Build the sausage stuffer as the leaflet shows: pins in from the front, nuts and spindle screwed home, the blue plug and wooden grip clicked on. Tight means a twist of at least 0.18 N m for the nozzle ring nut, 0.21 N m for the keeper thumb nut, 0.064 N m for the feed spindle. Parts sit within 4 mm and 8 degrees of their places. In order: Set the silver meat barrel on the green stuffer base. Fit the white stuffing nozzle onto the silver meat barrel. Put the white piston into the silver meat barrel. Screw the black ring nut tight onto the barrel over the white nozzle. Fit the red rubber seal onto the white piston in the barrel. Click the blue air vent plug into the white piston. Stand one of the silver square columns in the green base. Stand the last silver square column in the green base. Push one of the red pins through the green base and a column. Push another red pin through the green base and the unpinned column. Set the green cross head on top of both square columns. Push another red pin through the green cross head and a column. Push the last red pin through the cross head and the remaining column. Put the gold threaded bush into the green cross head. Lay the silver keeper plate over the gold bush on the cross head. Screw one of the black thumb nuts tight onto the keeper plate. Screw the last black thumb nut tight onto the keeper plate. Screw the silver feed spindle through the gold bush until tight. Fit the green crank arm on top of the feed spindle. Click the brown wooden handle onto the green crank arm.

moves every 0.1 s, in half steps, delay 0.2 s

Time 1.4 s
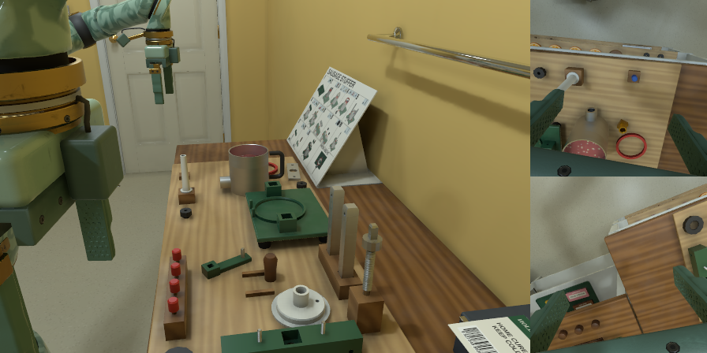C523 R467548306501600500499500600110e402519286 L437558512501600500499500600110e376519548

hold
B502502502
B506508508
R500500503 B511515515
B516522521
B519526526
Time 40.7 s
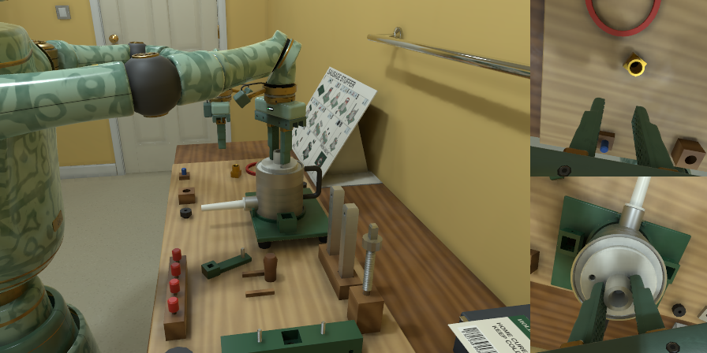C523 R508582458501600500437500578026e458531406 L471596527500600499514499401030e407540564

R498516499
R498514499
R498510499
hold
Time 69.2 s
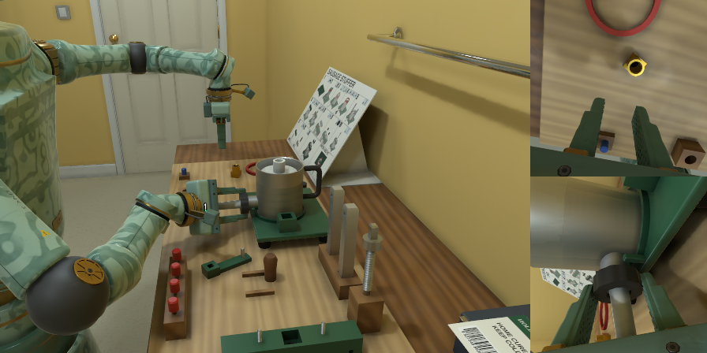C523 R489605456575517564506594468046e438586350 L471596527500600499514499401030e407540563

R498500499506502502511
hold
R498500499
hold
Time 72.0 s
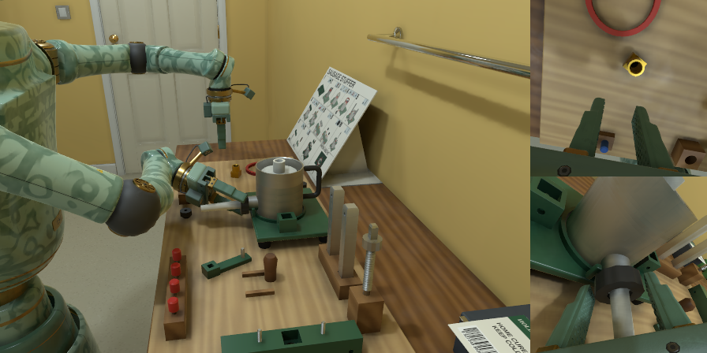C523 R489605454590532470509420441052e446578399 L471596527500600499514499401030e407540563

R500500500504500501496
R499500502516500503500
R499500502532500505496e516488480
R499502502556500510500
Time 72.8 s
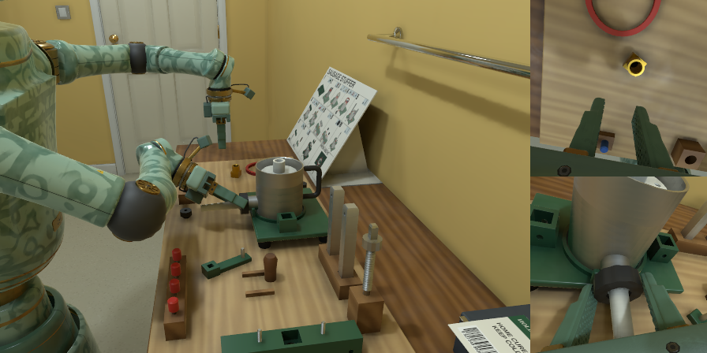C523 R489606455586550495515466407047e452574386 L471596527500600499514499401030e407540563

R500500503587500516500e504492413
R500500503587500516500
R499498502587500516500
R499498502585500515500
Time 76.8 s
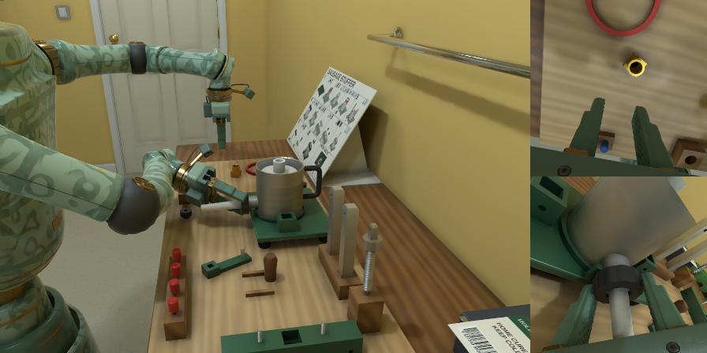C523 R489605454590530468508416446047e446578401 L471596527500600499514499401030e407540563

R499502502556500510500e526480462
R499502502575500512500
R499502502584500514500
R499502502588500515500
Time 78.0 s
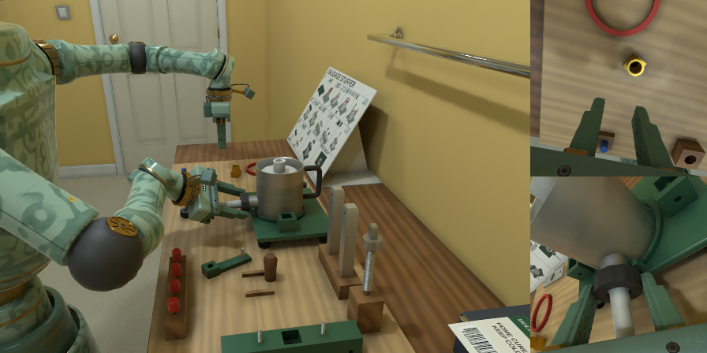C523 R489605456577539550513568428047e448576357 L471596527500600499514499401030e407540563

R500496500564502510500
R501496498542502508500
R500498497522502505500
R500500497507502503510
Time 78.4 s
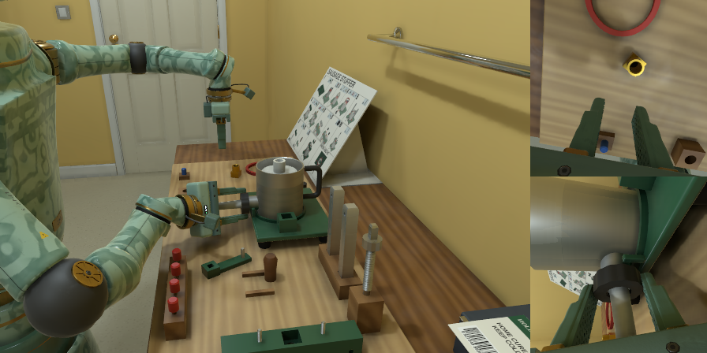C523 R489605456575517564506595468047e439585350 L471596527500600499514499401030e407540564

hold
R500500500500500500500
hold
R498500499497500500500
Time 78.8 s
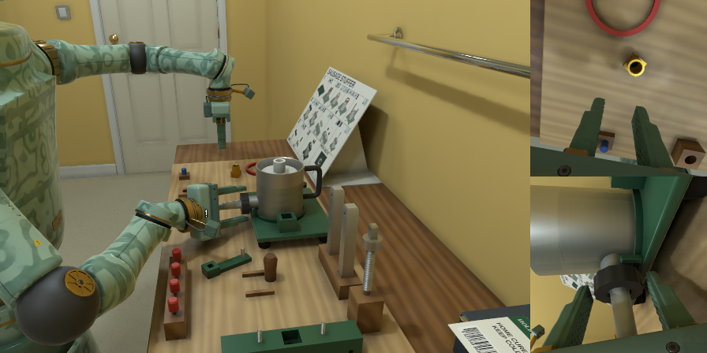C523 R489605456575515564505596471057e438585350 L471596527500600499514499401030e407540563

R498500499483500499500
R498500499464500494500e532468511
R500500500438500488500
R501502498412502485500
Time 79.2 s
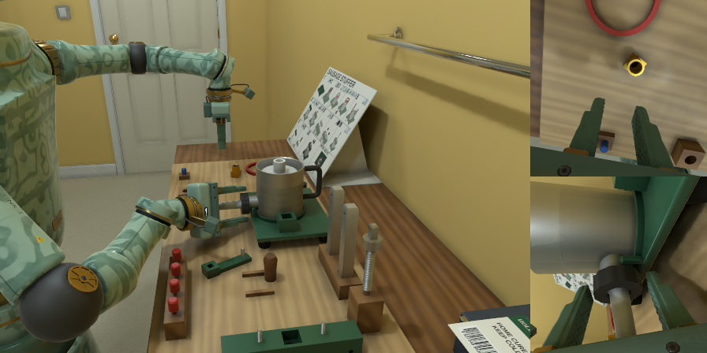C523 R489605456575522562507591459057e441582351 L471596527500600499514499401030e407540563

R500504497400502483500e553456571
R498502499395500484500
R500502497395500484500
R498500496395500484500
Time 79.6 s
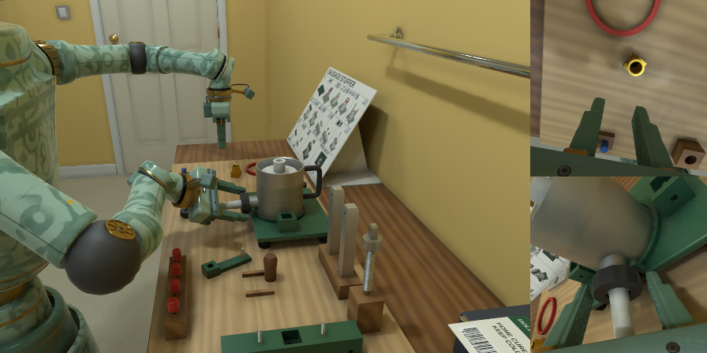C523 R489606456580549535514542410057e452573364 L471596527500600499514499401030e407540563

R499498494396502482500
R501496496396502482500e486508607
R500496497399502482500
R497496497403502483500
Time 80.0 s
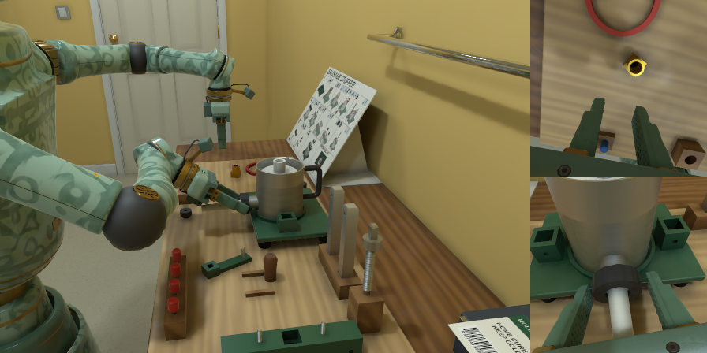C523 R490606454586551494515464408057e453573386 L471596527500600499514499401030e407540563

R497498497423502487500
R498496499451500491500
R498498499475500495500
hold
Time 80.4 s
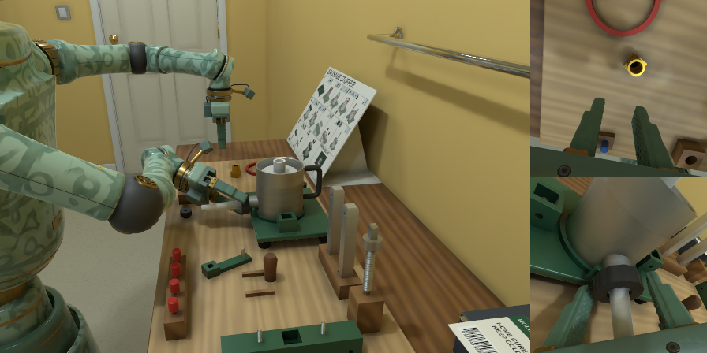C523 R490605454590532469509419442057e447577400 L471596527500600499514499401030e407540563

hold
hold
R500498500500500500496
hold
R500498500501500498496
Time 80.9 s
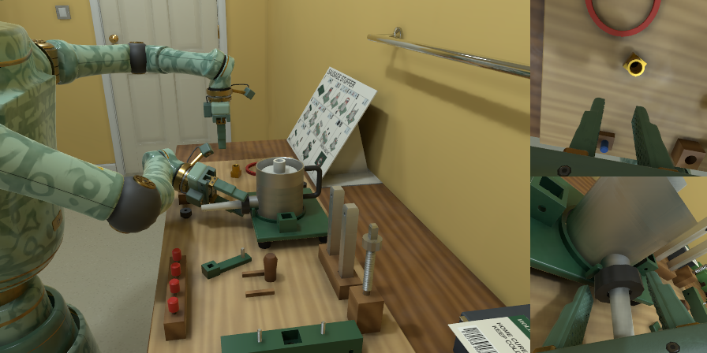C523 R490606454590530468508417445057e446577401 L471596527500600499514499401030e407540563

hold
R500498497500500500496
R498498499502500501500
R498500499514500501496
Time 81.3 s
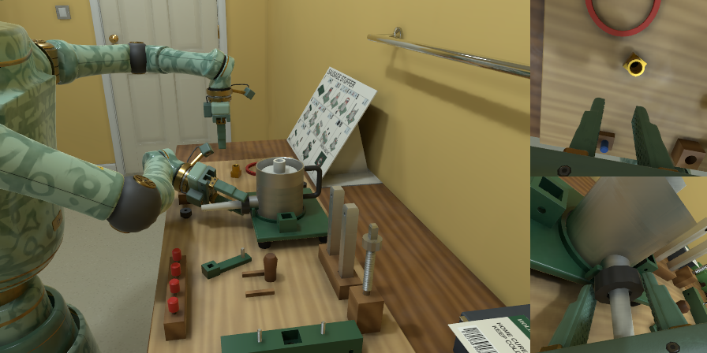C523 R490605454590530468508417445050e446577401 L471596527500600499514499401030e407540563

R499500502532498505500e518486478
R499502502556500510500
R499502502575500512500
R499502502584500514500
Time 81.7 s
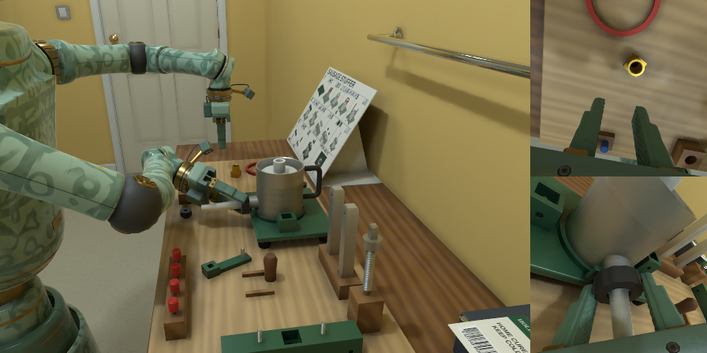C523 R490605454589537475511428432047e449575396 L471596527500600499514499401030e407540563

R499502502587500516500e524480419
R499502502587500516500
R499500502585502515500
R499500502587502516500
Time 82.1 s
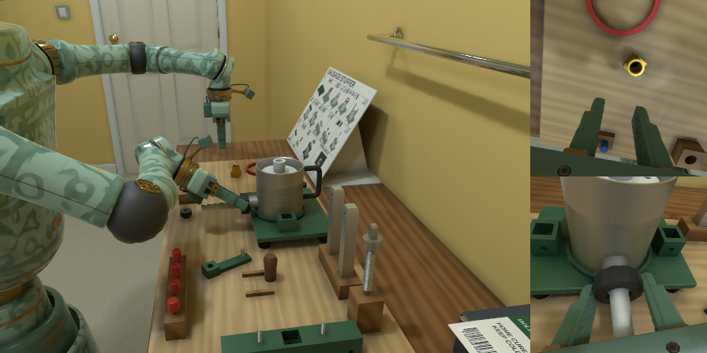C523 R490606455585553505516484403047e454571379 L471596527500600499514499401030e407540563

R500498503587500516500
R502498501585500515500
R502498501588502515500e465526428
R500496500587502516500
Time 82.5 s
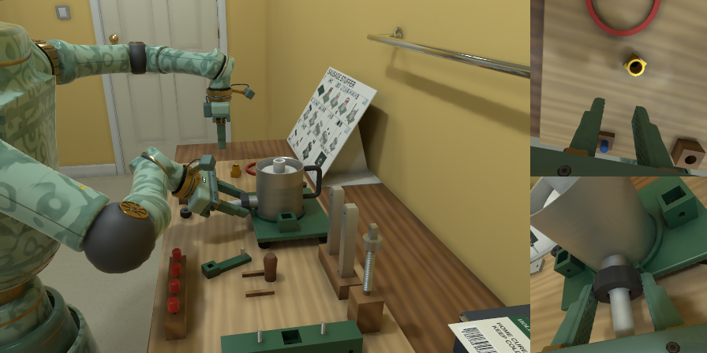C523 R489605456579549536515541410047e452573364 L471596527500600499514499401030e407540563

R500496500581500514500
R500496500565502512500
R501496498542502508500
R501498498522502505500
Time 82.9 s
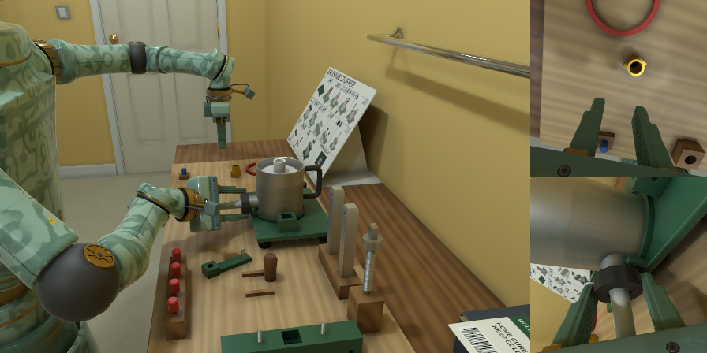C523 R489605456575522563508591459046e440583350 L471596527500600499514499401030e407540563

R501498498507500501511
hold
R500500500
hold
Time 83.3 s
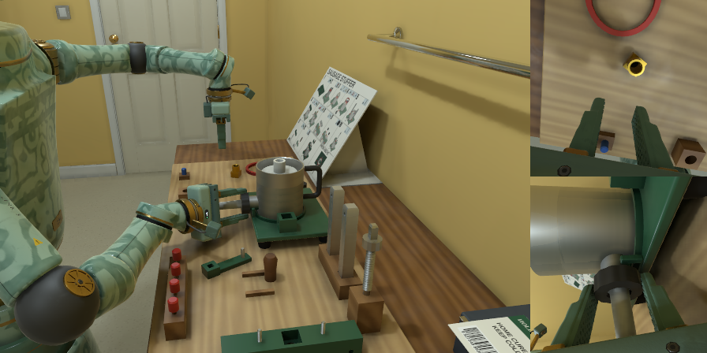C523 R490604456574514565506596472057e438585350 L471596527500600499514499401030e407540563

R498500499497502500500
R498500499486502499500
R500500500468500495500e531472510
R500500500439500489500
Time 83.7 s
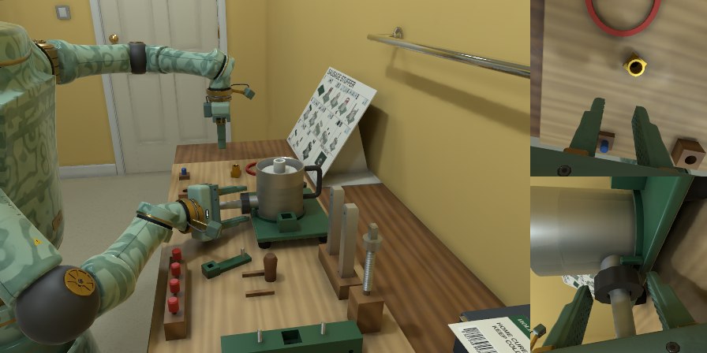C523 R490605456575516564505595470057e439584350 L471596527500600499514499401030e407540563

R500502497416500486500
R498504499405500484500e552450563
R498504499402500485500
R500500497400502483500
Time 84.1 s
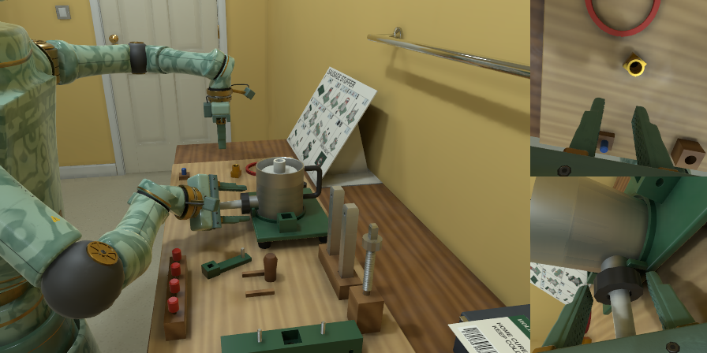C523 R490605456577538551512569429057e449575358 L471596527500600499514499401030e407540563

R499500494400502483500
R499498494400502483500e508496604
R498498496400502483500
R500496497403502483500
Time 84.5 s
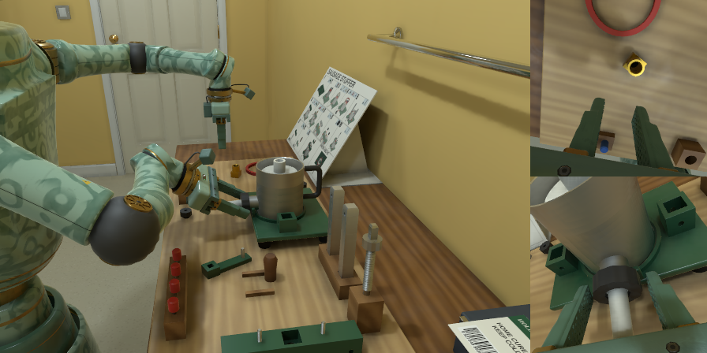C523 R490606455583554514516501401057e454571378 L471596527500600499514499401030e407540563

R498496499407502484500
R498496499430500487500
R498498499454500491500
R498498499478502495500
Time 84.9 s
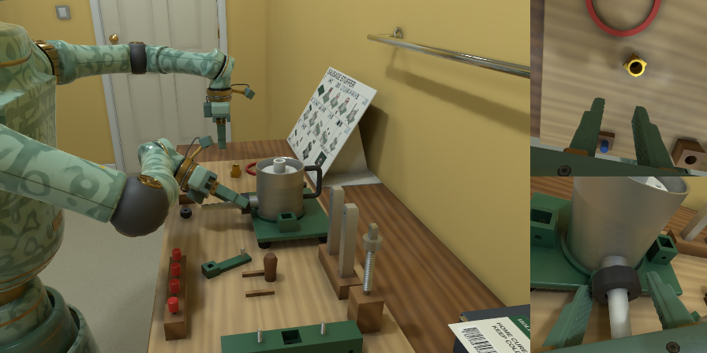C523 R490606454588542479512436424057e450575396 L471596527500600499514499401030e407540563

R498500499
R498500499500500500500
hold
R498500499500500500496
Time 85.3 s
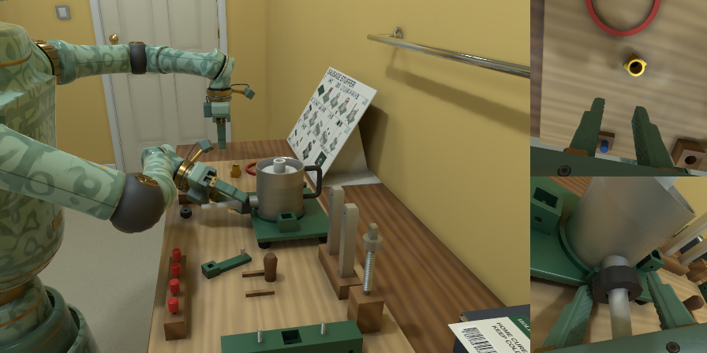C523 R490605454589536473510425434057e448576398 L471596527500600499514499401030e407540563

hold
R500500500500500500496
hold
R497498500500500500496
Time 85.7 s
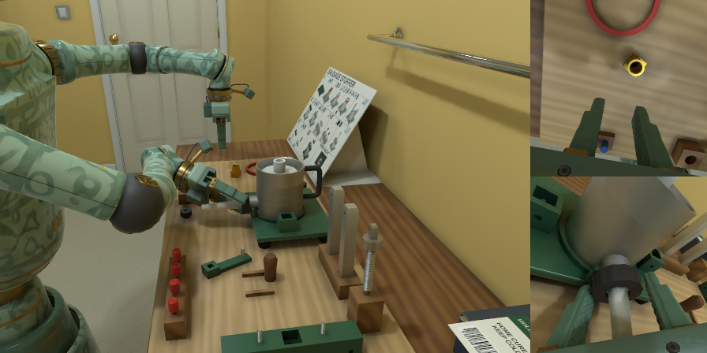C523 R490606454589536473510425435049e448576398 L471596527500600499514499401030e407540563

hold
R497498500503500500496
R497498500513500503500
R497500500531500507500e514486480
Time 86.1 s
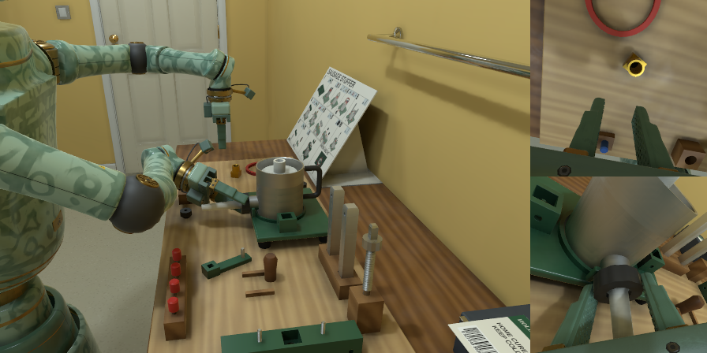C523 R490606454589536473510425434047e448576398 L471596527500600499514499401030e407540563

R499500502554500510500
R499500502572500512500
R497500503581500514500
R497500503584502514500
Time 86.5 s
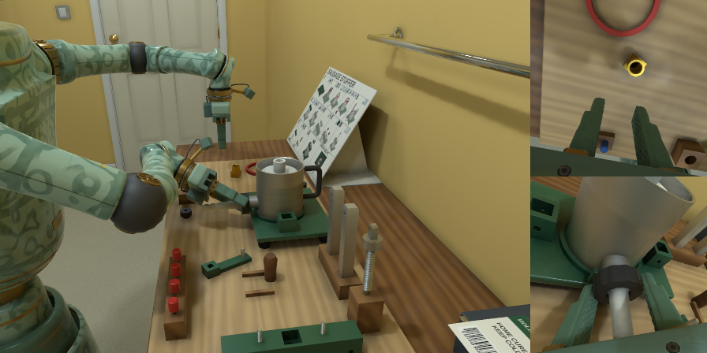C523 R490606455587547486514449415047e452572389 L471596527500600499514499401030e407540563

R499498502584502514500
R499498502584502514500
R500498503584502514500e491504416
R500498503584502514500
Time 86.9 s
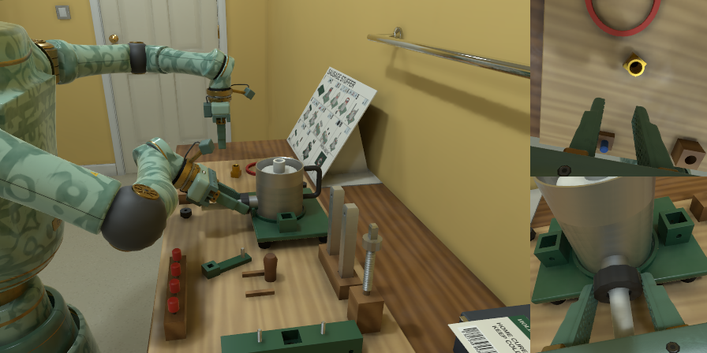C523 R489606455582554519516510402046e454572371 L471596527500600499514499401030e407540563

R500496500585502515500
R500496500585502515500
R500496500583502516500
R500496500578502515500e452548464
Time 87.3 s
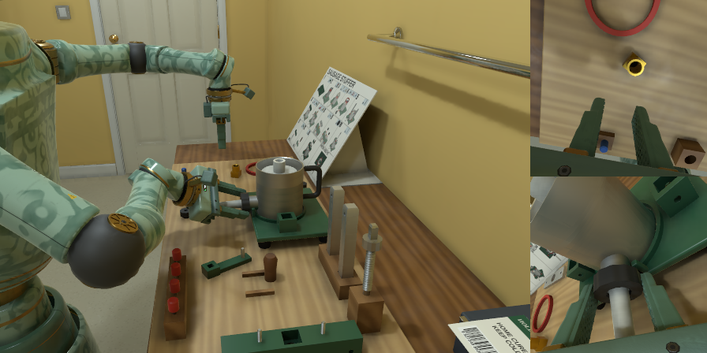C523 R489605456577539551512569428046e447576355 L471596527500600499514499401030e407540563

R501496498561502511500
R501496498541502507500
R501498498520502504500
R501498498506502502511
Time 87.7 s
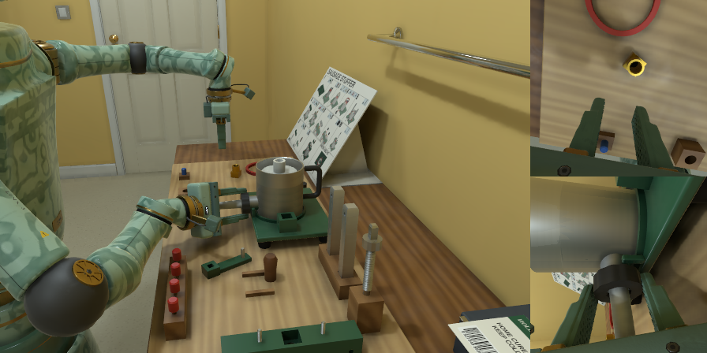C523 R489605457574515565506596472046e438585350 L471596527500600499514499401030e407540564

hold
R500500497
hold
R498500499496500499500
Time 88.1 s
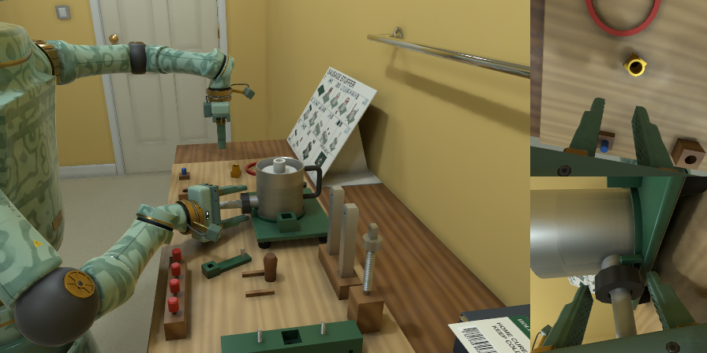C523 R490604456575512565504597477057e437586350 L471596527500600499514499401030e407540564

R500500500483500496500
R500500500462500493500
R500502500435500488500
R500502500409502485500e562440548
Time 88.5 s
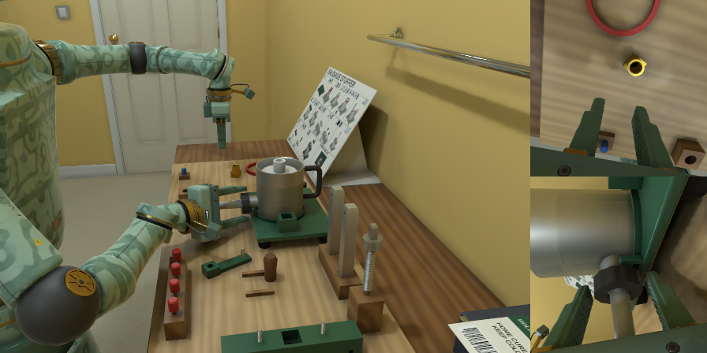C523 R490605456575517564506595468057e440583350 L471596527500600499514499401030e407540563

R500504497397502484500
R498502496392500484500
R498502496392500484500
R501500496391500482500e519484610
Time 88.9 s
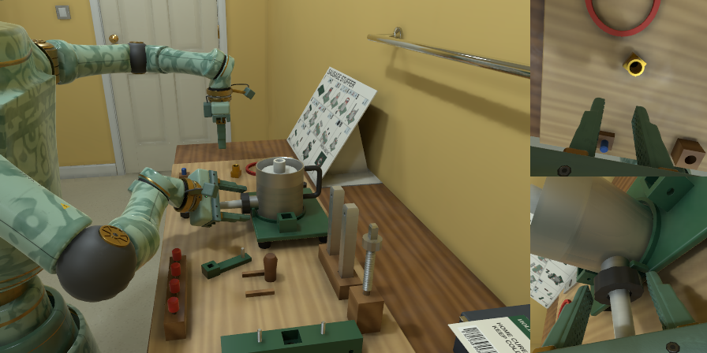C523 R490606456579545542513553417057e452573364 L471596527500600499514499401030e407540563

R500500497394502481500
R498496496394502481500
R498498496396502482500
R500496497400502483500
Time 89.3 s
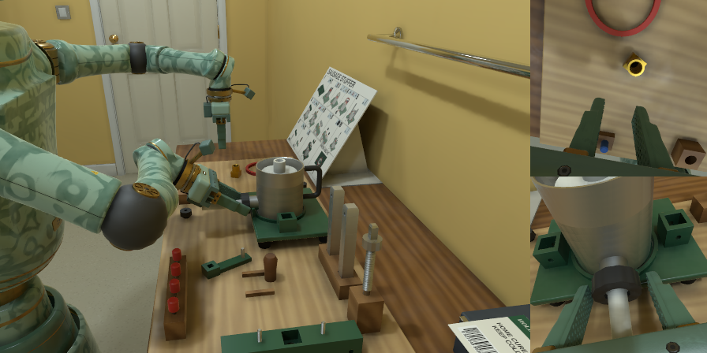C523 R490606455585552500515475404057e453572386 L471596527500600499514499401030e407540563

R498494499423502487500
R498496499448500491500
R497500497474500494500
hold
